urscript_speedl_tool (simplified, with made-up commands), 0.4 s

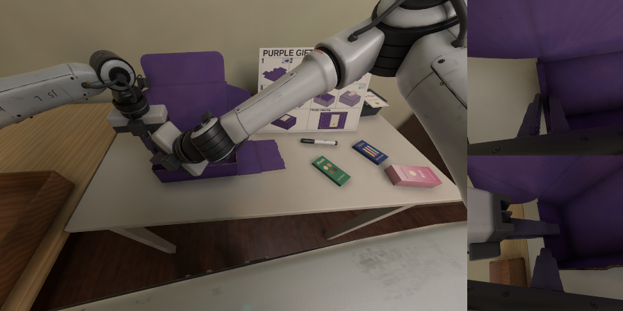R -223 358 270, -73 62 30, 57 79 -24, 0. L -239 396 324, 0 100 0, 99 0 12, 16. Base. Camera 1236, 0 78 62, 100 0 0

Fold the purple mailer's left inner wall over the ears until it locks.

right: speedl(in_tool([0.000, 0.000, 0.000, 0.00, 0.00, 0.00]), a=5)
right: rq_move(254)
left: speedl(in_tool([0.024, 0.010, -0.115, 0.00, -0.01, 0.00]), a=5)
left: rq_move(255)
set_base([0.000, 0.000, 0.000])
